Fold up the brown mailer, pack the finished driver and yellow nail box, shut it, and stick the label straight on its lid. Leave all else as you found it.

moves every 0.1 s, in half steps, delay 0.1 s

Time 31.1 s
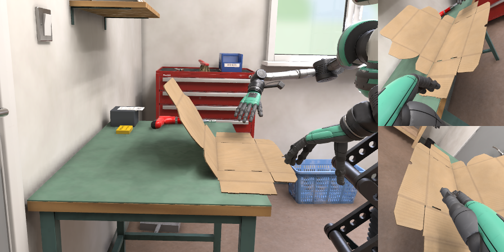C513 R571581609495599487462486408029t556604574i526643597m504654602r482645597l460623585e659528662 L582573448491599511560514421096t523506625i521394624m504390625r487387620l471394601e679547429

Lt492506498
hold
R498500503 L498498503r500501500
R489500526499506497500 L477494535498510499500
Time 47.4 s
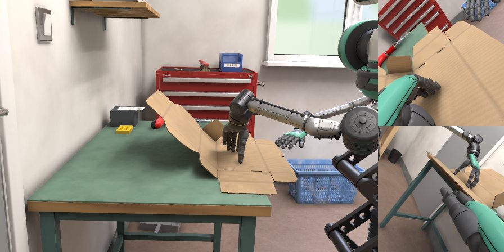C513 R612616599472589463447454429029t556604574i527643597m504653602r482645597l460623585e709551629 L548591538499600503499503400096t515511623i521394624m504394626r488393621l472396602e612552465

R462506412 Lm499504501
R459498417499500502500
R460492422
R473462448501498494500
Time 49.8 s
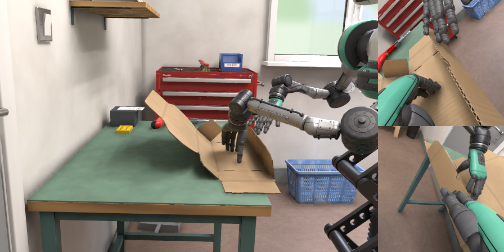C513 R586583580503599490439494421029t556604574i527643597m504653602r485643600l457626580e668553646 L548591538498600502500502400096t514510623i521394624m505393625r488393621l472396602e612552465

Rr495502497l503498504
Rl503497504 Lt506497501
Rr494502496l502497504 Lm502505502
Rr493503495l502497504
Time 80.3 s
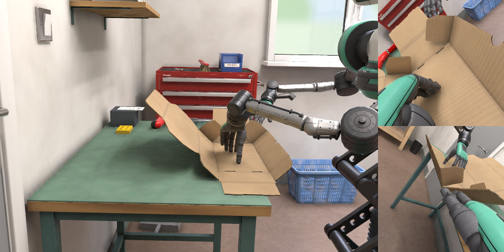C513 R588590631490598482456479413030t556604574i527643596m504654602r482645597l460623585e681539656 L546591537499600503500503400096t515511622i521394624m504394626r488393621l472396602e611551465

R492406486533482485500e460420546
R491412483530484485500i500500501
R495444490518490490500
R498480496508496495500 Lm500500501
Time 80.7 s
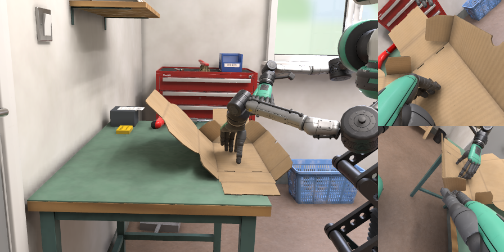C513 R587573629500600501465501407030t556604574i527644596m504654602r482645597l460623585e674525664 L546591537499600503500503400096t515511622i521394624m504393625r488393621l472396602e611551465

R499498502
Ri500500499
R497502501498500499500
Ri500500499
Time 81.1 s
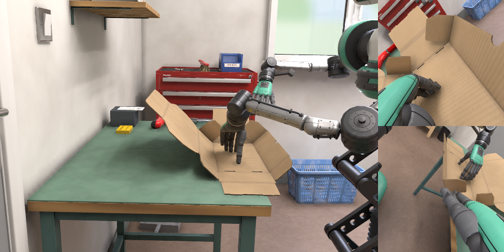C513 R587573629500600502465502406030t556604574i527643597m504654602r482645597l460623585e674524664 L546591537499600503500503400096t515511622i521394624m504393625r488393621l472396602e611551465

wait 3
Lm500501500
hold
L503520499
hold
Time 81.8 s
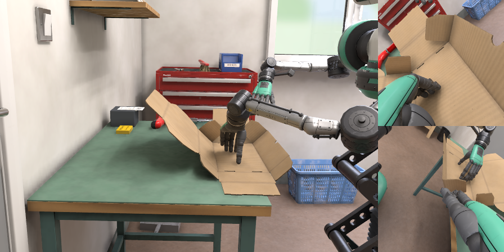C513 R587573629501600502465502406030t556604574i527643596m504654602r482645597l460623585e674524664 L546591537499600502500502400096t515512622i521394624m504393624r488393621l472396602e611551465

Lm500501501
Lm500501502
hold
hold
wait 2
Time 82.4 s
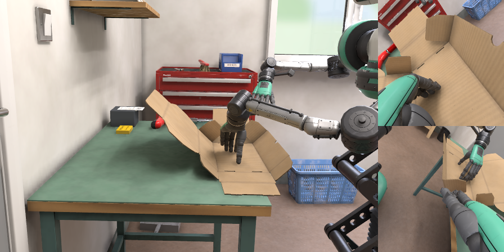C513 R587573629501600502465502406030t556604574i527643596m504654602r482645597l460623585e674524664 L546591537499600503500503400096t515512622i521394624m504394625r488393621l472396602e611551465

hold
hold
hold
hold
hold
hold
hold
hold
hold
hold
hold
hold
hold
Lm500502501
hold
hold
Lt501496501
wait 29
Lm500502502
hold
hold
hold
hold
hold
Rt501500500i500499501m500502498 Lm500501501
Rt514488507i499494508m500499501r500499501
Rt522461524i497482518m500485513r501493508l501498502
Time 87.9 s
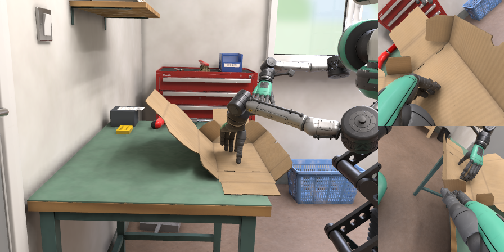C513 R587573629501600502465502406030t557603575i527643597m504654602r482645597l460623585e674524664 L546591537499600503500503400096t515511622i521394624m504394626r488393621l472396602e611551465

Rt508432541i495472522m500470520r503485514l503496505 Lm500501500
Rt471413542i496473518m500460517r504470521l508489512
Rt441420526i497482510m500469508r503478514l510485514
Rt450451509i499489505r502481508l507489510
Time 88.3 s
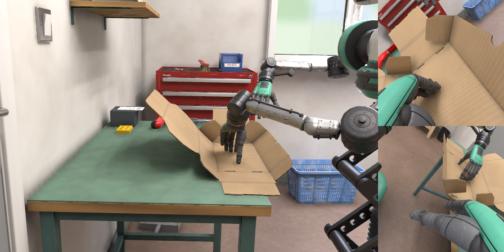C513 R587573629500600502465502406075t557525622i522614621m504616625r486622616l466616594e674524664 L546591537499600503500503400096t515512622i521394624m504393625r488393621l472396602e611551465

Rt471476498m500495501r501489504l503495504
Rt490491497l501497502
hold
hold
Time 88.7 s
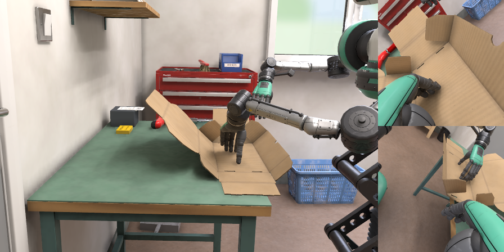C513 R587573629501600502465502406096t516489623i521606624m504607626r487607622l471605601e674524664 L546591537499600503500503400096t515511622i521394624m504393625r488393621l472396602e611551465

hold
Rl501499501
R492488490500496500500 L503512499m500502502
R481460463500490500500l501500500 L502494497
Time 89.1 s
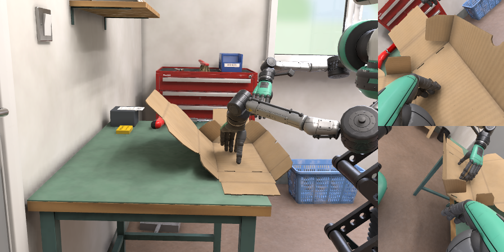C513 R587572628500600501466502406096t516488623i521606624m504607626r487607622l472604602e673524664 L546591537499600502500502400096t515511622i521394624m504393625r488393621l472396602e611551465

R473440444500486500500 L501476494t501497501
R477448449500490500500 L501460487t500501501
R484464465500494500500 L501452482497498501500t499504500m500499499
R486474468500494500500l499501500 L505454480
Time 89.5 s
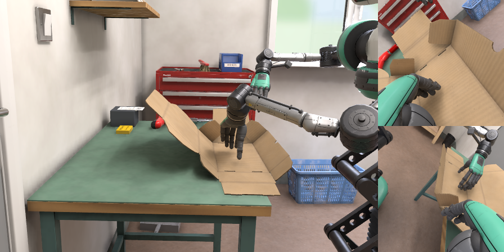C513 R582562618501600502473502404096t516488623i521606624m504607626r487607622l473604602e664512667 L547584534500600501500501400096t515511624i521394624m504395627r488393621l472396602e611549463

R483474466500494500500 L504454481498498499500
R469480451497494501500 L504438474497496498500
R450486428497492501500 L502416462496496500500
R439490412500492500500 L508422440497494501500
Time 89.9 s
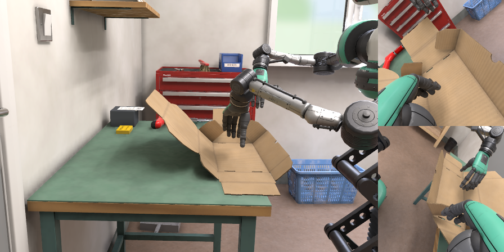C513 R576558608501600501478501402096t516488623i521606624m504607626r487607622l472604602e653526662 L548571529500600499503499400096t515512623i521394624m504394626r488393621l472396602e609546458

R436490405502492501500 L516448416498490499500
R438488406502492501500 L522468399499488497500
R439488407499492502500 L526476392501488498500
R441498408499492502500 L527480390501488498500
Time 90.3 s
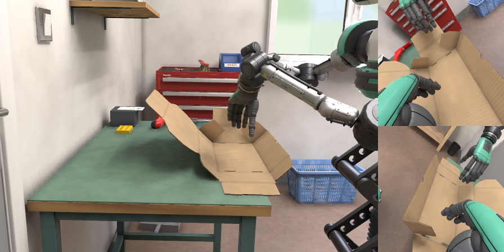C513 R563556588501600502484502401096t516488623i521606624m504607626r487607622l472605602e631535649 L552562509500600499511499401096t515512623i521394624m504394626r488393621l472396602e616544445

R444516410499492502500 L526482392498486499500
R450532413499490502500 L517486422498490499500
R454544414499490502500 L507494465
R454550414499490502500
